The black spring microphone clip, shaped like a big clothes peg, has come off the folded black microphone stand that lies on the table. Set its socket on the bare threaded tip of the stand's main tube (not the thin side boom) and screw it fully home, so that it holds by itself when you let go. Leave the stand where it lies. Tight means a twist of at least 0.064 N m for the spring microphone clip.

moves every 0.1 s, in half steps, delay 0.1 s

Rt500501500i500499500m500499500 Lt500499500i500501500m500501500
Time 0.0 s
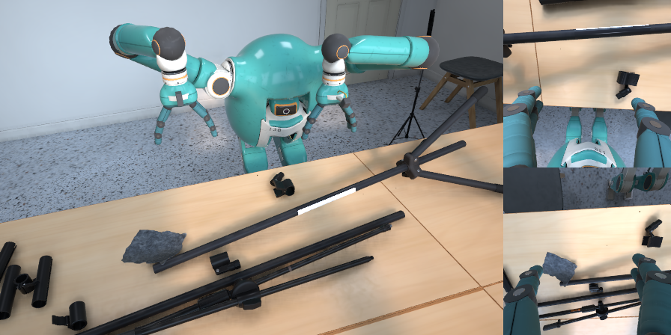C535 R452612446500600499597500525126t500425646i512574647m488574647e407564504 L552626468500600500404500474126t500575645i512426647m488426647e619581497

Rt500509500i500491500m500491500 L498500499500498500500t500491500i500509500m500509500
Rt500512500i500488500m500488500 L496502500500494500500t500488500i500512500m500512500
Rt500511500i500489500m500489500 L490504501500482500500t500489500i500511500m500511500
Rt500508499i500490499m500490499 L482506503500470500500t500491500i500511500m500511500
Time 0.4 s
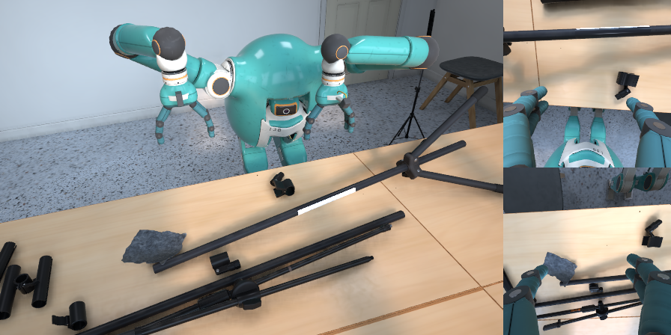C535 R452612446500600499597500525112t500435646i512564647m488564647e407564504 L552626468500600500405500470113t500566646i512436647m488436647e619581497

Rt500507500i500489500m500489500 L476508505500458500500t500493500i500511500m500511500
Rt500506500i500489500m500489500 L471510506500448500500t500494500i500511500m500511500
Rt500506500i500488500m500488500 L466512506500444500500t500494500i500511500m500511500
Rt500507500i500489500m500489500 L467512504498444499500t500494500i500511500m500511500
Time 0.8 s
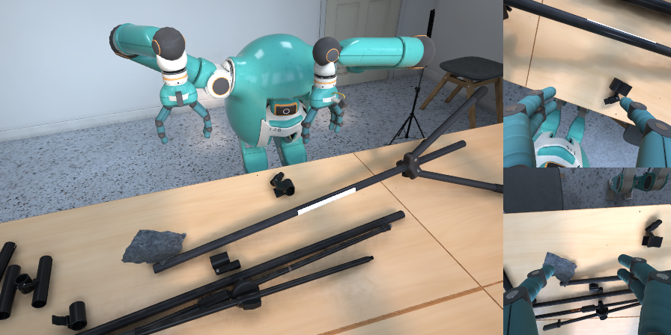C535 R453612446500600499597500525089t500444646i512550647m488550647e407564504 L545628469500600500424500435089t500556646i512450647m488450647e614580494

Rt500508500i500489500m500489500 L467512504498444499500t500493500i500511500m500511500
Rt500508500i500488500m500488500 L467510504500444500500t500492500i500511500m500511500
Rt500508500i500488500m500488500 L469512505500442500500t500491500i500512500m500512500
Rt500509500i500488500m500488500 L469512505499442502500t500491500i500512500m500512500
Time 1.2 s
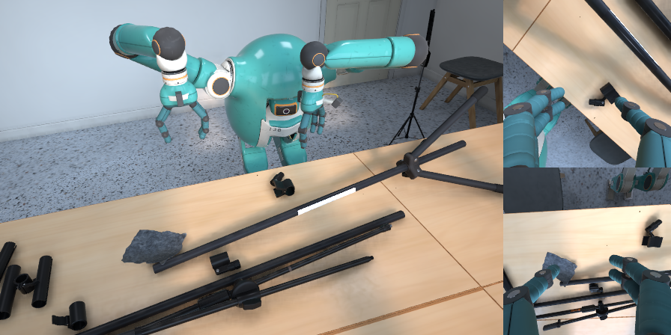C535 R452612446500600499597500525069t500452646i512538647m488538647e407564504 L539631470501600500453501412071t500549646i512461647m488461647e609579493

Rt500509500i500488500m500488500 L466514506500444500500t500491500i500505500m500505500e473486495
Rt500510500i500488500m500488500 L466516506500444500500t500491500i500505500m500505500
Rt500512500i500493500m500493500 L466518506500442500500t500489500
Rt500512500i500494500m500494500 L467518504500442500500t500497499i500505499m500505499
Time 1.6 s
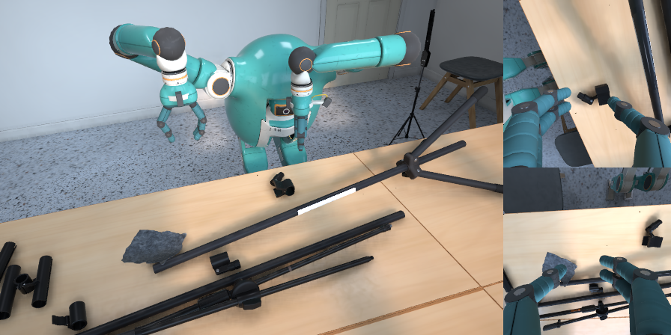C535 R452612446500600499597500525045t500463646i512524647m488524647e407564504 L531634471501600500495500400052t500538646i512469647m488469647e603576492

Rt500512500i500496500m500496500 L467520504500442500500t500487497i500512497m500512497
Rt500503499i500498499m500498499 L466520506500442500500t500496499i500502499m500502499
Rt500509497i500491497m500491497 L469520505500442500500t500488498i500506499m500506499
Rt500505500i500499500m500499500 L469520505500444500500t500502501i500494501m500494501
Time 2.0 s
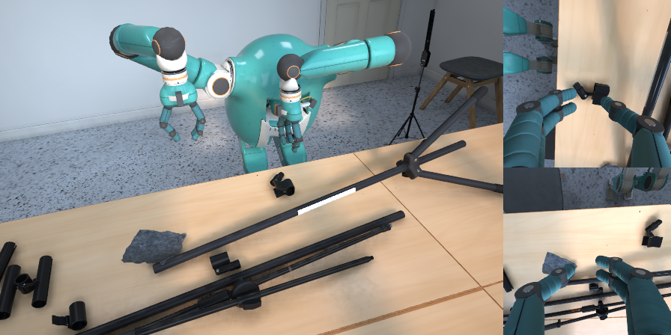C535 R452612446500600499597500525029t500473645i512520646m488520646e407564504 L524638472502600501539500408035t500528644i512476645m488476645e596575490

Rt500504501 L467522504500444500500
Rt500502501 L469522505500444500500i500494501m500494501
Rt500507498i500495499m500495499 L475528504500454500500
Rt500501500i500501500m500501500 L480536502500466500500
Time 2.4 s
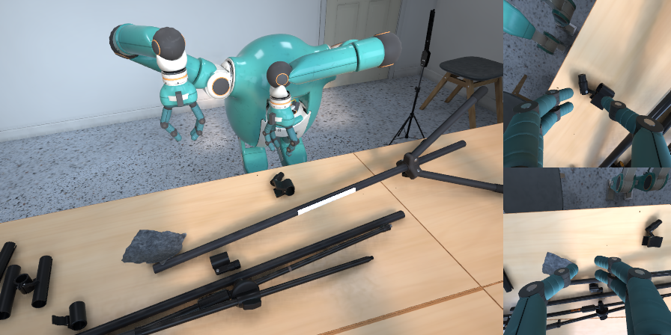C535 R452612446500600499597500525023t500479646i512519647m488519647e407564504 L517643473502600501573500432041t500530645i512472646m488472646e589575489

Ri500501500m500501500 L487542502500478500500
L495542501500490500500
L499536502500496500500
L502522501
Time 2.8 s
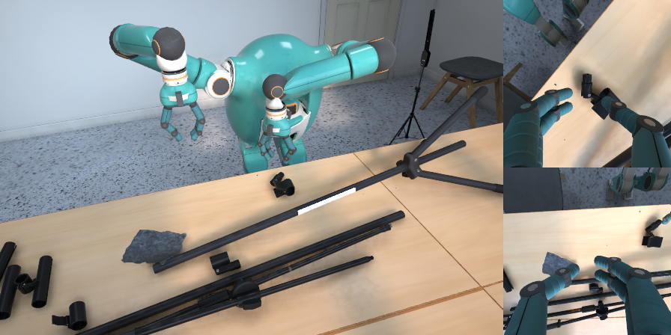C535 R452612446500600499597500525021t500480645i512519646m488519646e407564504 L515652474502600502582500443042t500530645i512471646m488471646e586579487

L500508500
L500502500
hold
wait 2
L500506500t500496500i500504500m500504500
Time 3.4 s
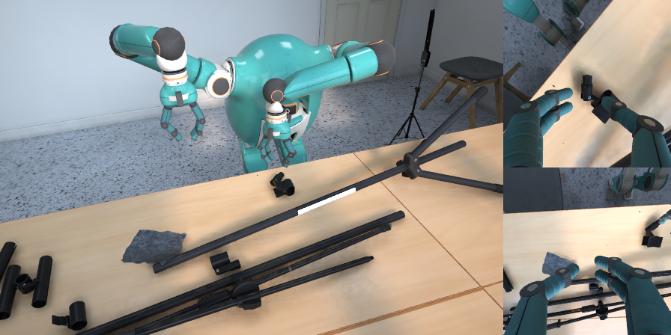C535 R452612446500600499597500525022t500480646i512519646m488519646e407564504 L515654474502600502582500443042t500530645i512471646m488471646e585580487

L500516500t500493498i500505499m500505499
L500534500t500497500i500503500m500503500
L502548501t500492498i500506499m500506499
L502552501t500485496i500512497m500512497
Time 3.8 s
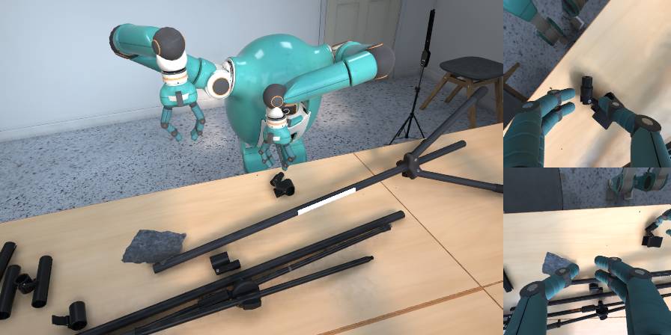C535 R452612446500600499597500525022t500480646i512519646m488519646e407564504 L515660474502600502582499443034t500525644i512475646m488475646e585582486

L500548500t500498500i500502500m500502500
L500538500t500506502i500496501m500496501
L500532500i500493502m500493502e495512497
L500520500e497508498
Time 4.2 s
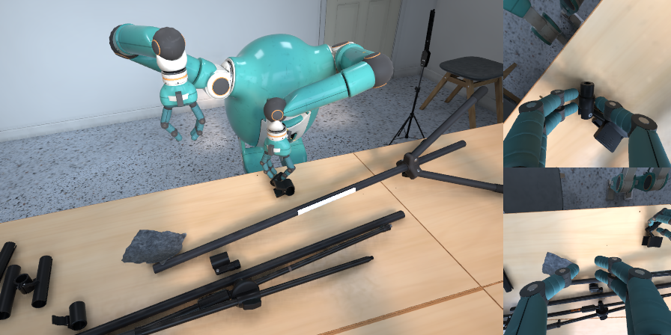C535 R452612446500600499597500525022t500480646i512519646m488519646e407564504 L515669474502600502582500443027t500522644i512478646m488478646e584588485

L500510500e498504499
L500506500
hold
hold
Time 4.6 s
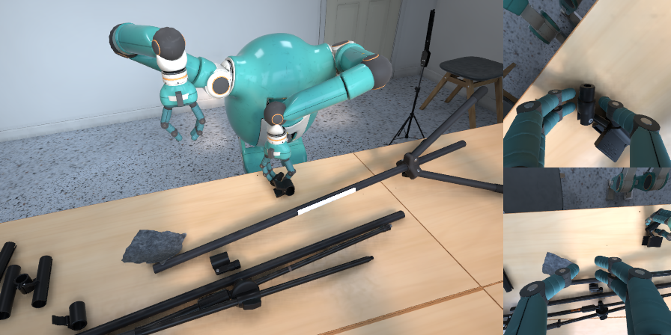C535 R452612446500600499597500525022t500480646i512519646m488519646e407563504 L515672474502600502582500443033t500526645i512475646m488475646e584589484

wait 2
Lt500496500i500504500m500504500
hold
Lt500495500i500504500m500504500
Lt500496500i500504500m500504500
Lt500496500i500504500m500504500
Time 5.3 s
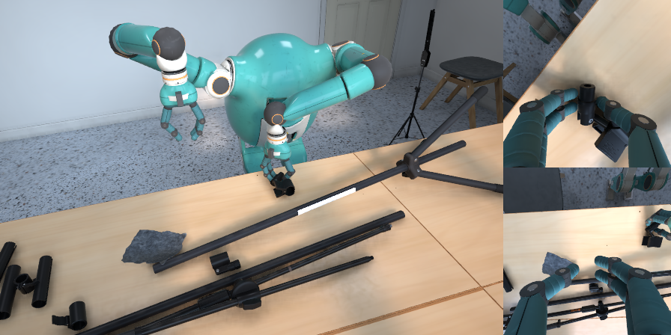C535 R452612446500600499597500525022t500480646i512519646m488519646e407564504 L515672474502600502582500443025t500521645i512479646m488479646e584589484

Lt500496500i500504500m500504500
Lt500501500i500504500m500499500
Lt500501500i500501500m500499500
Lt500488496i500508497m500509497
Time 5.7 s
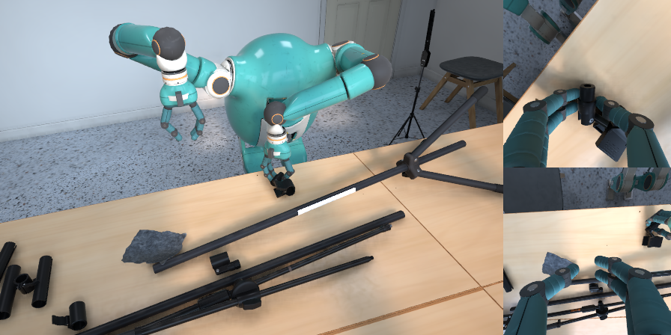C535 R452612446500600499597500525022t500480646i512519646m488519646e407564504 L515672474502600502582500443023t500521646i512482647m488480647e584589484

Lt500477490i500515494m500517494
Lt500480492i500513495m500515495
Lt500481492i500514495m500516495
L500498500t500480491i500515494m500517494
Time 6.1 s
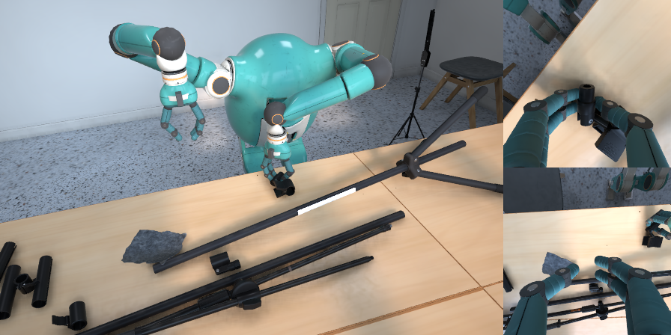C535 R452612446500600499597500525022t500480646i512519646m488519646e407564504 L515672474502600502582499443018t500517645i512483646m488481646e584589484

L500494500
L503480499500504500500t500479490i500516494m500518493
L508460498501512503500t500478490
L516444493501522503500m500519493
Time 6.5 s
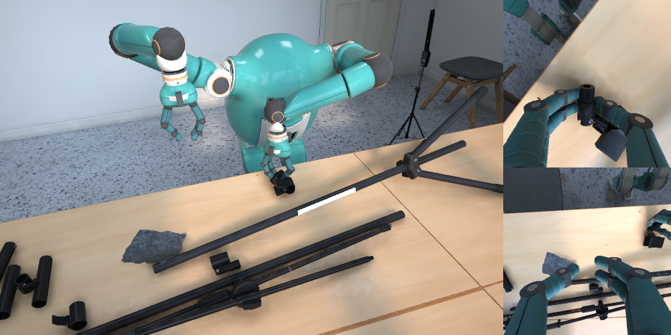C535 R452612446500600499597500525022t500480646i512519646m488519646e407564504 L516669474502600502581500441018t500517645i512484646m488481646e584588485

L526436487502536501500t500477489i500517493
L535440484503550502500m500520492
L545452478505560503500t500474487i500519492m500522491
L552460475505566503500t500472485i500521491m500523490
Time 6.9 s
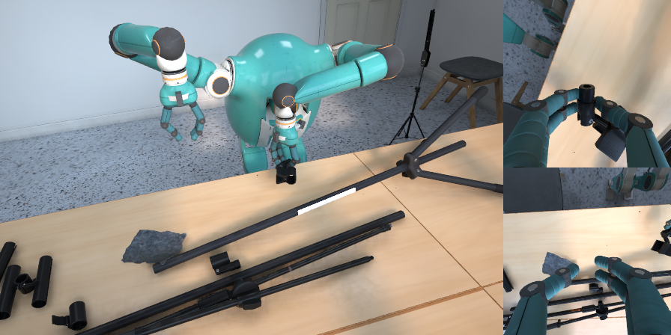C535 R452612446500600499597500525022t500480646i512519646m488519646e407564504 L522656471500600503558503419017t500517645i512484646m488482646e592583487

L555464474505570503500
L555464474504572500500
L555464474504572500500t500473486
L555464474505572503500
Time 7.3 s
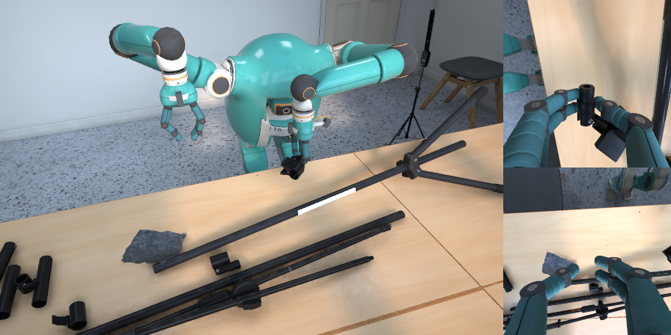C535 R453612446500600499597500525022t500480646i512519646m488519646e407564504 L534647465501600507509507401017t500517645i512484646m488481646e601583489

L556466472505572503500
L556470472504572500500
L555474474504572500500
L556482472505572499500e517500507
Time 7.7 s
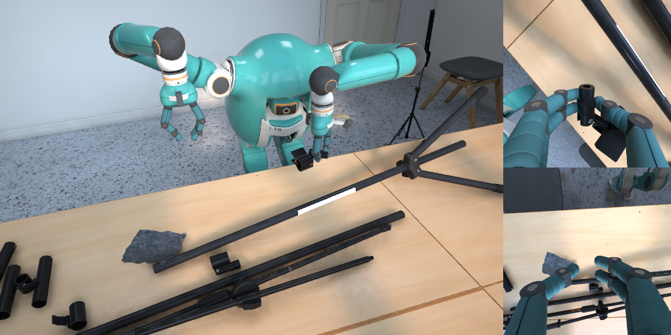C535 R452612446500600499597500525022t500480646i512519646m488519646e407564504 L547640459504599510456511411017t500517645i512484646m488481646e608584491

L558492472505572496500e513500505
L558498472505570496500e513500505
L558500472504570498500e519506507
L557504473505570496500e519510507
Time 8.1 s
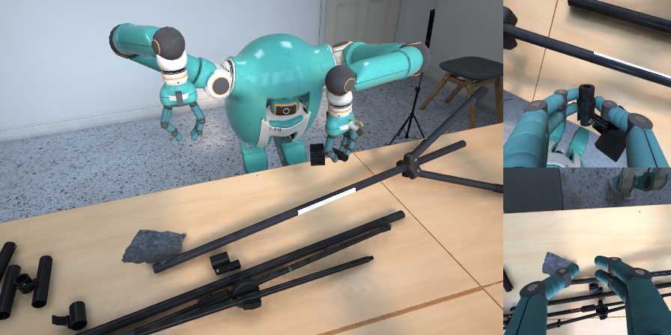C535 R452612446500600499597500525022t500480646i512519646m488519646e407564504 L560639453511599510417515446017t500517645i512484646m488481646e612584492

L558502472503570495500e520502509
L560502473503572495500
L560502473501572494500
L560504473501572494500
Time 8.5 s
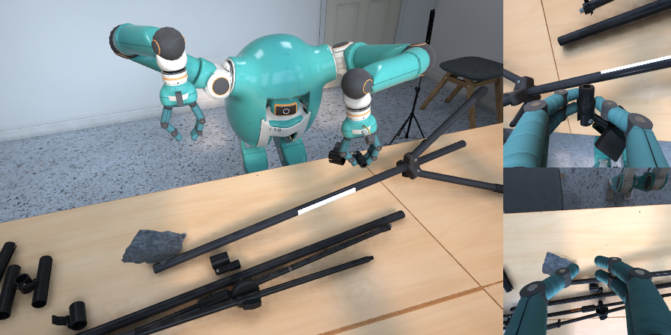C535 R452612446500600499597500525022t500480646i512519646m488519646e407564504 L573639447519598505402519497017t500517645i512484646m488481646e616585494

L560502473500572493500
L560502473499572495500
L560502473499572495500
L560504473499570495500
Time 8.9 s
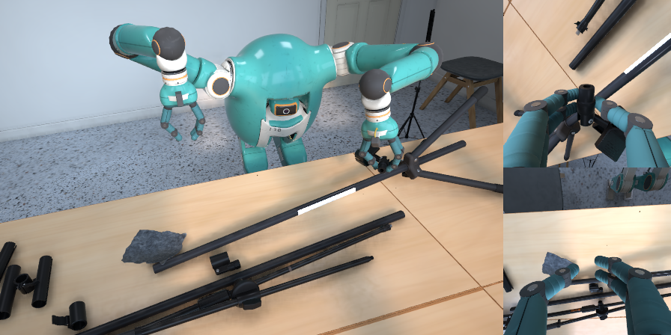C535 R452612446500600499597500525022t500480646i512519646m488519646e407564504 L587640441522597493416523549017t500517645i512484646m488481646e624586498

L558502472499568495500
L552504468499562495500
L538506462499550495500
L524508459498534496500
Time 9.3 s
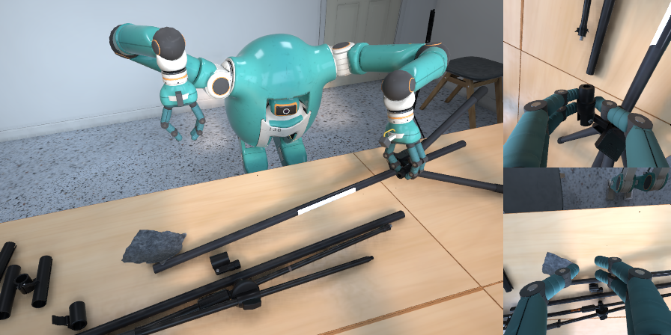C535 R453612446500600499597500525022t500480646i512519646m488519646e407564504 L599641434520596482449526582017t500517645i512484646m488481646e632588503

L513508459499520497500
L505508468500510500500
L499504481498504499500
L501502491498502499500
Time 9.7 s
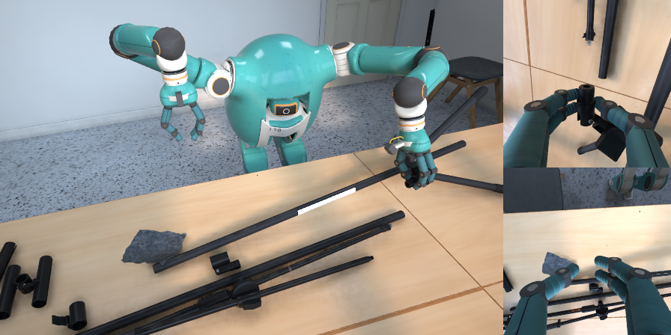C535 R452612446500600499597500525022t500480646i512519646m488519646e407564504 L602643426518596479461527588017t500517645i512484646m488481646e630590502

L499500497
hold
hold
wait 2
R498500496499500497500
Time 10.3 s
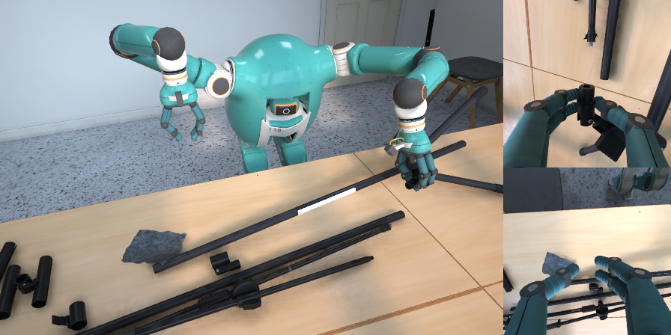C535 R452612446500600499597500525022t500480646i512519646m488519646e407564504 L601643425519596478462528588017t500517645i512484646m488482646e630591501

R490502489499498495500
R482504483496496491500e486518501
R479504476496496486500e481526501
R476508470496494484500e477536496
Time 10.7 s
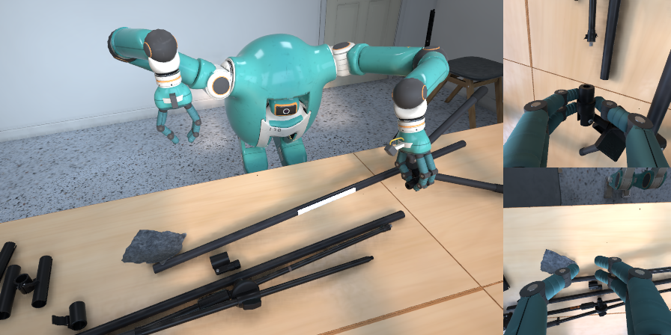C535 R450612443506600497596495527022t500480646i512519646m488519646e405567504 L601643425519596478462528588017t500517645i512484646m488482646e630591501

R470514464495490481500e475546492
R470522457493488477500e474554489
R473530452491486476500e478562482
R478538447491484476500e484570472 Lm500524489
